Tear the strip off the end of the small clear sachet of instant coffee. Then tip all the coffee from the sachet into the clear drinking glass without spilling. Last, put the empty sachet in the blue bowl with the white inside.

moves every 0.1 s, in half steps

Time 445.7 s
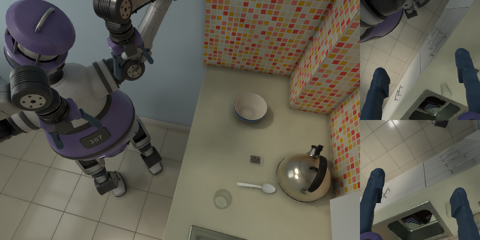C561 R421639318500600500586500551100e348600289 L455635374500600500586500551100e487606444

hold
L510506497500498500500
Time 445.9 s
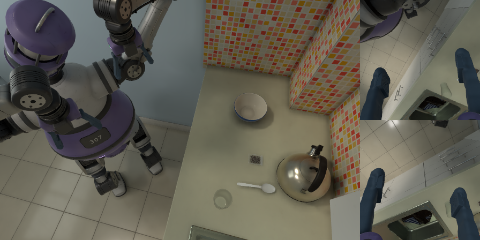C561 R421639318500600500586500551100e348600289 L456635374500600500586500551100e487606444

L527514489500494500495
L552528479499488498500
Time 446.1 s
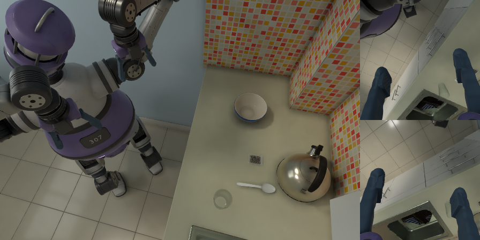C561 R421639318500600500586500551100e348600289 L460638373500600500584500554095e488607443

L577542468496484498495
L592550462496480498500
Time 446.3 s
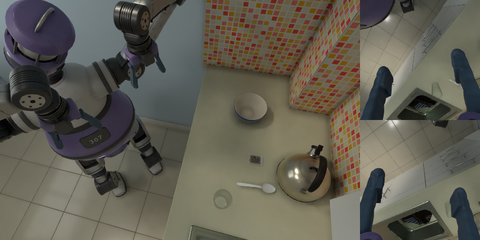C561 R421639318500600500586500551100e348600289 L469643369500600498580501560090e492610443

L598552459497478497496
L600552458497478497500
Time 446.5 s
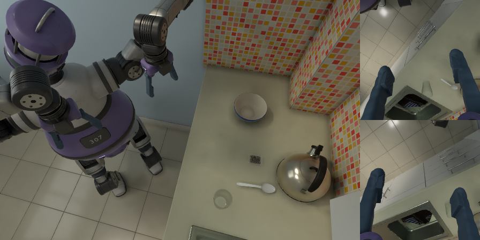C561 R421639318500600500586500551100e348600289 L477647365501600498576500565086e496613441

L600554458496478495496
L603554458496478495500
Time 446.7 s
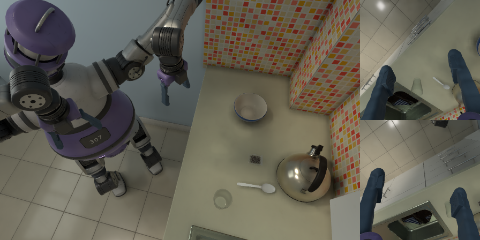C561 R421639318500600500586500551100e348600289 L491655360502600497569500572082e500616439

L603554458496478495496
L601554457498478494500
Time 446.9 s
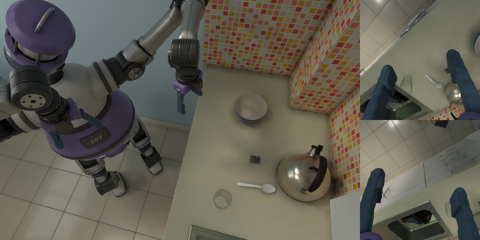C561 R421639318500600500586500551100e348600289 L502661355504600497563500578078e503619437

L601552457498478494496
L603552458496478495500
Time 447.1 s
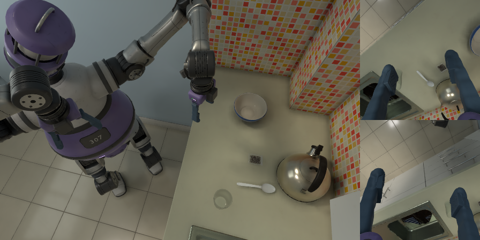C561 R421639318500600500586500551100e348600289 L513667350505600497556500583074e505619433

L603552458496476495495
L603552458498476494500
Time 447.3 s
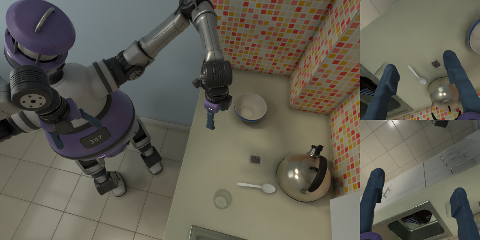C561 R421639318500600500586500551100e348600289 L524672346507600496548500588069e507620428

L601554457498478494496
L600554458495478494500
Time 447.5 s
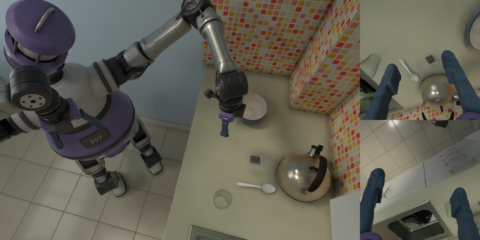C561 R421639318500600500586500551100e348600289 L535679341508600497541500591065e509620422

L601552460497478493496
L600556458498478494500
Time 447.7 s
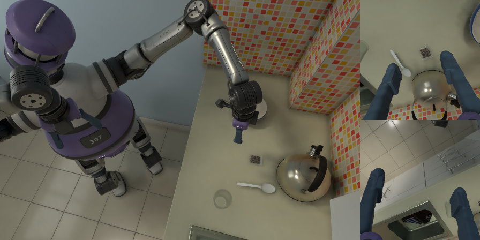C561 R421639318500600500586500551100e348600289 L547685337511599497533499594061e511620415

L596562456496480495500
L579572464496484495500
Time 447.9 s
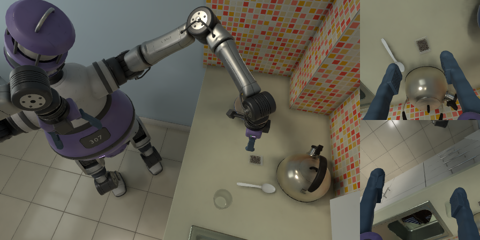C561 R421639318500600500586500551100e348600289 L557692333512599497526500597061e513623406

L555584476499488496500
L530578486
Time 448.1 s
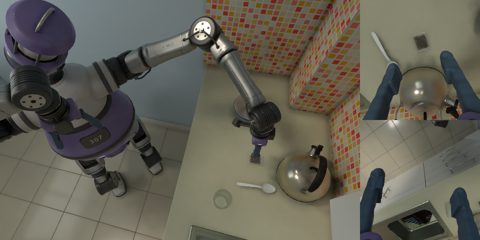C561 R421639318500600500586500551100e348600289 L561700331513599498523499597061e515627400

L511556494497498497500
L500530497
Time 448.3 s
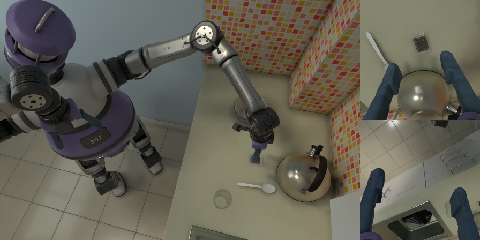C561 R421639318500600500586500551100e348600289 L562707331514599497522500598061e516629399

L499510498
L500502500500500500500
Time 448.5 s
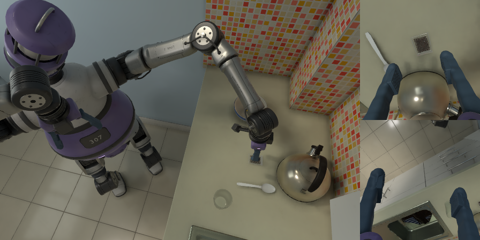C561 R421639318500600500586500551100e348600289 L562708330514599497522500598061e516630399

hold
hold
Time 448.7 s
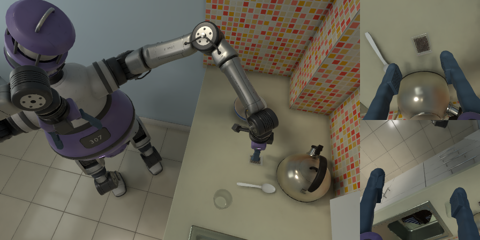C561 R421639318500600500586500551100e348600289 L562708331514599497522500598061e516630399

L502510499
L506528501500498500500
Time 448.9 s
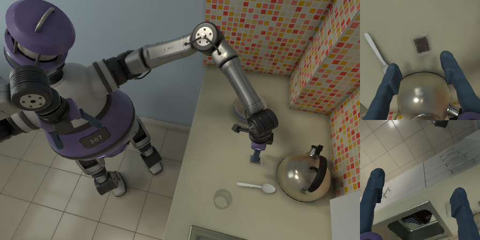C561 R421639318500600500586500551100e348600289 L562709331514599497522500598061e516630398

L511552501
L516574500500496500500
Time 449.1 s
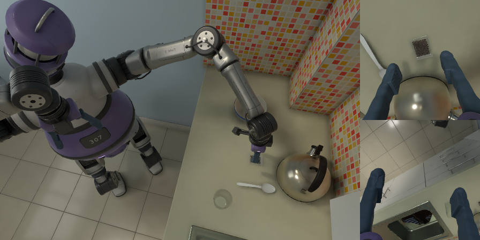C561 R421639318500600500586500551100e348600289 L564716331514599497521500598061e517632397

L514578499
L507570499
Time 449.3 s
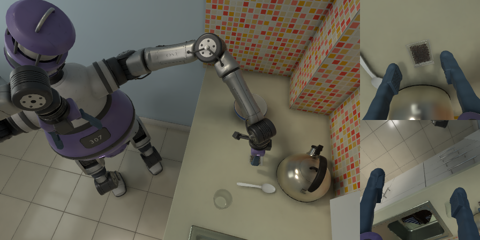C561 R421639318500600500586500551100e348600289 L565725331514599498519499598061e518636394

L503554500
L501542502
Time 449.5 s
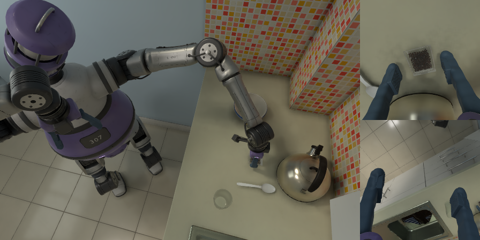C561 R421639318500600500586500551100e348600289 L566730331514599498520500598061e519639392

L500526500
hold
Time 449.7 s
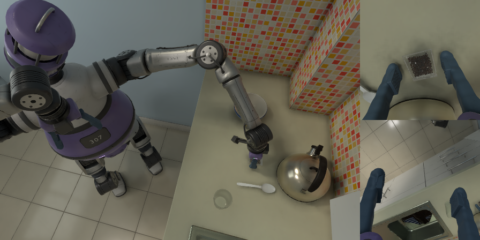C561 R421639318500600500586500551100e348600289 L566733331514599498520500598061e519641392

L500500500
hold
L500500500500500500497
